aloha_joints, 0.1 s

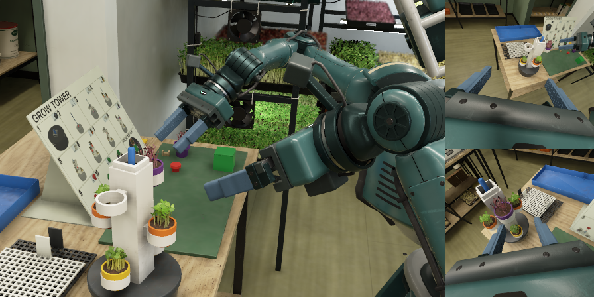R joints 103 63 -90 126 -110 49 39, 494 -144 295, 67 46 -58, 56 -83 0, 58. L joints 58 74 -4 122 -73 85 9, 384 271 439, 63 -54 -56, -66 -75 0, 110. Torso joints 394. Base. Camera 447 863 737, -5 -91 -41, -100 3 4
[1.009, 1.298, -0.065, 2.137, -1.270, 1.475, 0.155, 1.00, 1.794, 1.106, -1.577, 2.199, -1.917, 0.861, 0.689, 0.53, 0.394, 0.000, 0.000, 0.000]

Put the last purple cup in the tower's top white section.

[1.015, 1.297, -0.069, 2.136, -1.270, 1.478, 0.156, 1.00, 1.797, 1.236, -1.604, 2.218, -1.885, 0.895, 0.641, 0.58, 0.393, 0.000, 0.000, 0.000]
